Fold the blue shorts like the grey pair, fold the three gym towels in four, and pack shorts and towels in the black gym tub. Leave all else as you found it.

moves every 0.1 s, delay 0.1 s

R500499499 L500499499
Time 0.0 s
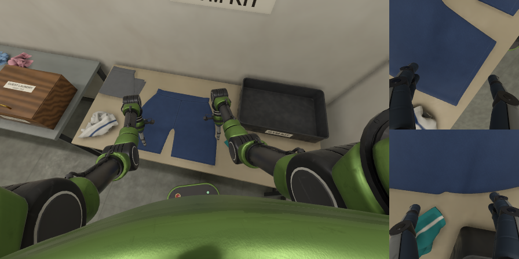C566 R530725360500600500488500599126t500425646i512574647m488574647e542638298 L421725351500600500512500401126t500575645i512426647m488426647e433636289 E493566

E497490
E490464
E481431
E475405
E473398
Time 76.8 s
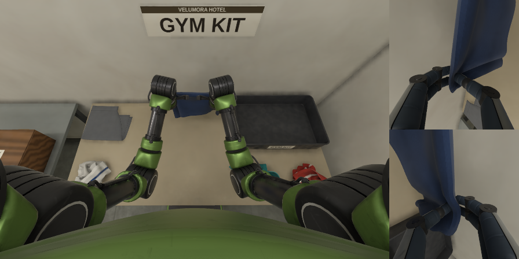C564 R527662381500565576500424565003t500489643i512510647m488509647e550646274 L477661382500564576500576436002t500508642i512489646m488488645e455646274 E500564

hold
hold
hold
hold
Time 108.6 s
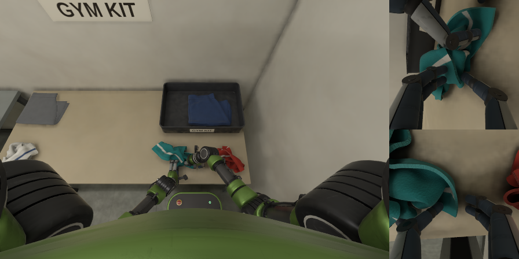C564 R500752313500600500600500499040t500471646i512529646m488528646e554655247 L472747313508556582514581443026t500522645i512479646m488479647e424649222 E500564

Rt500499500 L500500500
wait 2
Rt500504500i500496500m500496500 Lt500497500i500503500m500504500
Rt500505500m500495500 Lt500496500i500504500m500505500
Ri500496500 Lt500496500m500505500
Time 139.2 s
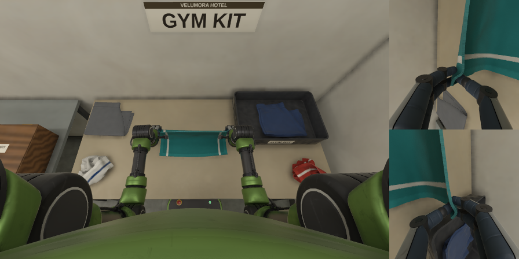C564 R548718351492569572500428569000t500493643i512502645m488500645e555654236 L446718350507569572501572431000t500508645i512497646m488497647e444654236 E500564

R500512516499500499500 L500512517
R500510514 L500510514499499500500
R500508512499500500500 L500508512499499501500
R501507509499500500500 L499507508
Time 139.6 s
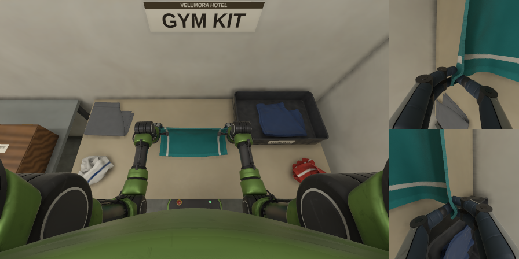C564 R548722357493570571499429570000t500493643i512502645m488500645e554654244 L446722356507570571501571430000t500508645i512497646m488497647e444654243 E500564

R501505506 L500505506499500500500
L500503503
hold
hold
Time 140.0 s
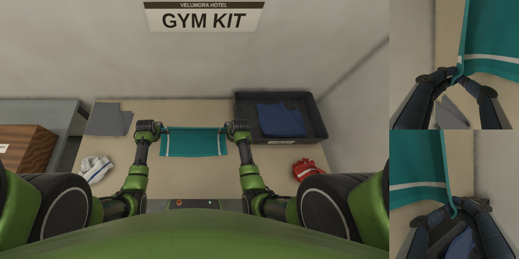C564 R548724359493571570499429571000t500493643i512502645m488500645e554654247 L446724358506571571501571429000t500508645i512497646m488497647e444654247 E500564

R500499499
hold
R500500499
R500502498 L499501498
R500504496 L499504496
R500507494 L499507493
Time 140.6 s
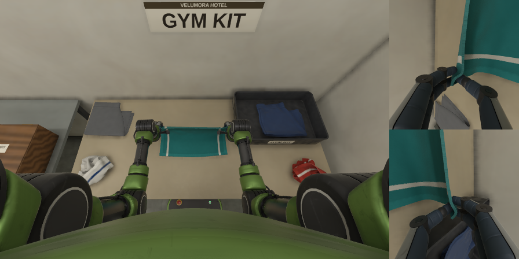C564 R548724359493571570499429571000t500493643i512502645m488500645e554654248 L446724359507571571501571429000t500508645i512497646m488497647e444654247 E500564

R500510491 L500510491500500501500
R500513488 L500513488
R500515486 L500516486
R500516484 L500516484
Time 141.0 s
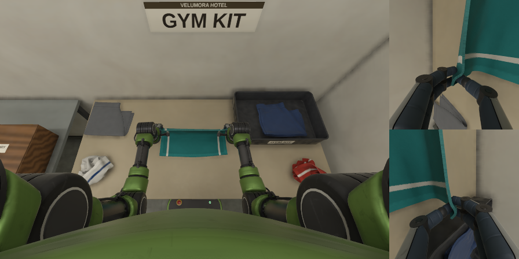C564 R548728357493571570499429571000t500493643i512502645m488500645e554654246 L446727356506571570501571429000t500508645i512497646m488497647e444654245 E500564

R500516483 L500516482
R500515481 L499515481
R500514480 L499515480
R500514479 L499514480
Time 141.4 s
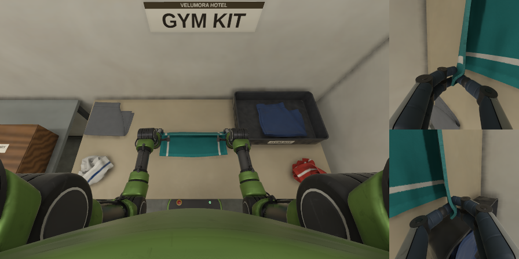C564 R548733352493571570499429571000t500493643i512502645m488500645e554654242 L446732351506571570500571429000t500508645i512497646m488497647e444654242 E500564

R500513479 L500513480
R500513479 L500513479
R501513479 L500513479
R501512479 L500512479
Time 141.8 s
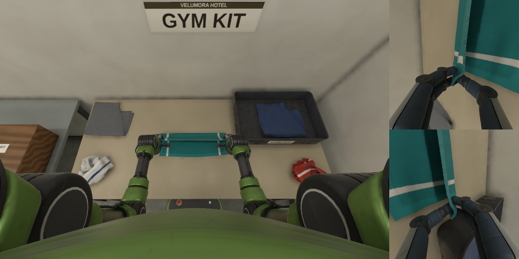C564 R548738345493571570499429571000t500493643i512502645m488500645e555654238 L446738344506571570501570429000t500508645i512497646m488497647e444654237 E500564

R501512479 L500512479
R500512479 L499512479
R500512478 L499512478
R500511478 L499511478
